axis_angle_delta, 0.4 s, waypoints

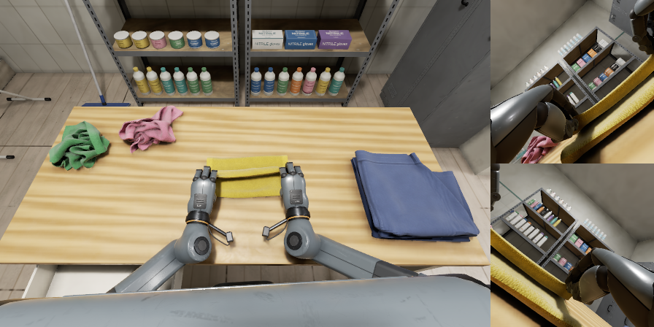R 471 -145 848, 81 -5 -58, 58 2 81, 0, tips 18 47 121, 24 55 124, 6 60 125, -13 51 121. L 470 84 841, 80 -4 -60, -60 10 -80, 0, tips 19 -45 120, 25 -62 125, 6 -63 125, -13 -54 121. Base. Head -3 58. Camera 117 -4 1486, 53 -3 -85, -5 -100 0

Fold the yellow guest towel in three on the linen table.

right position: 0.1 0.0 1.1; rotation: -0.30 0.93 -0.19 0.3; thumb: 0.3 1.7 -0.9; index: -0.1 -1.3 -0.6; middle: 0.0 -1.0 -0.4; ring: 0.0 0.0 0.0
left position: 0.2 0.0 0.0; rotation: -0.89 0.45 -0.07 0.2; thumb: 0.1 -1.8 -0.8; index: -0.1 1.8 -0.7; middle: 0.0 1.1 -0.5; ring: 0.0 0.0 0.0
base: 0.0 0.0 0.0
